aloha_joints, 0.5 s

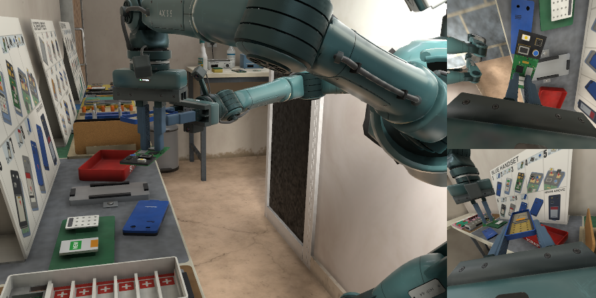R joints 84 20 -93 85 -144 -9 -132, 557 141 103, 32 95 0, 95 -32 0, 49. L joints 128 52 -119 92 112 -92 136, 475 310 99, 0 0 -100, 98 20 0, 13. Torso joints 253. Base. Camera 86 934 286, 37 -89 -26, -92 -39 1
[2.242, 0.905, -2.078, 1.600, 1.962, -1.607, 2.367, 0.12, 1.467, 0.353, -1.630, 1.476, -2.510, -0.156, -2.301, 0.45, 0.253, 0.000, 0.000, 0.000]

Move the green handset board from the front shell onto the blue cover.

[2.196, 1.102, -2.160, 1.723, 1.830, -1.524, 2.469, 0.00, 1.467, 0.353, -1.629, 1.476, -2.510, -0.156, -2.302, 0.34, 0.253, 0.000, 0.000, 0.000]
